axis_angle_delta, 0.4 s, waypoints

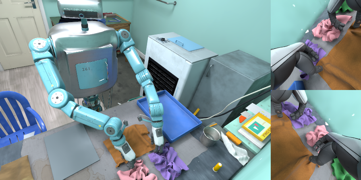R 641 -29 31, -7 -2 -100, 97 22 -7, 30, tips 15 25 124, 21 70 125, 4 69 125. L 648 143 31, -7 2 -100, -97 23 7, 29, tips 15 -25 124, 21 -70 126, 4 -69 125. Base. Camera 945 -253 814, -62 46 -64, 53 84 9

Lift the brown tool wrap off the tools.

right position: 0.0 0.0 0.7; gripper: 2.9; thumb: 0.0 0.0 0.0; index: -0.1 -0.1 0.0; middle: 0.0 0.0 0.0
left position: 0.0 0.0 0.7; gripper: 2.8; thumb: 0.0 0.0 0.0; index: 0.0 0.1 -0.1; middle: 0.0 0.0 0.0
base: 0.0 0.0 0.0
